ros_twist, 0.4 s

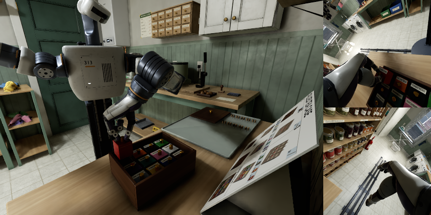R 444 -393 355, 0 0 -100, 42 -91 0, 96, tips 15 -12 123, 21 106 124, 4 106 125, -13 107 122, -28 104 102. L 563 -29 150, -1 0 -100, 48 88 -1, 1, tips 15 -34 125, 16 -58 126, 6 -44 67, -9 -41 60, -21 -40 54. Base. Camera 970 -127 376, -82 48 -32, 51 86 -1

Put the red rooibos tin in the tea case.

right_twist: {linear: {x: 0.000, y: 0.000, z: 0.000}, angular: {x: 0.00, y: 0.00, z: 0.00}}
right_gripper: {position: 0.096}
right_thumb: {thumb_x: 0.000, thumb_y: 0.000, thumb_z: 0.000}
right_index: {index_x: 0.000, index_y: 0.000, index_z: 0.000}
right_middle: {middle_x: 0.000, middle_y: 0.000, middle_z: 0.000}
right_ring: {ring_x: 0.000, ring_y: 0.000, ring_z: 0.000}
right_little: {little_x: 0.000, little_y: 0.000, little_z: 0.000}
left_twist: {linear: {x: -0.001, y: -0.001, z: -0.116}, angular: {x: 0.00, y: 0.01, z: 0.01}}
left_gripper: {position: 0.000}
left_thumb: {thumb_x: 0.000, thumb_y: 0.000, thumb_z: 0.000}
left_index: {index_x: 0.000, index_y: 0.000, index_z: 0.000}
left_middle: {middle_x: 0.000, middle_y: 0.000, middle_z: 0.000}
left_ring: {ring_x: 0.000, ring_y: 0.000, ring_z: 0.000}
left_little: {little_x: 0.000, little_y: 0.000, little_z: 0.000}
cmd_vel: {linear: {x: 0.000, y: 0.000}, angular: {z: 0.000}}
